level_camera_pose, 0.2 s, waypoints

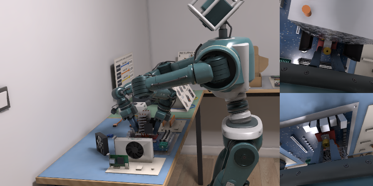R -60 580 1710, 38 92 -11, 27 0 96, 19. L 36 589 1681, -37 92 11, 27 0 96, 25. Base. Camera 638, -2 22 97, 100 8 0
R485645677538592489527500596019 L509647670463592511527500596025 B500500500

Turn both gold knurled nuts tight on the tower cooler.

R485646677538592489527501596016
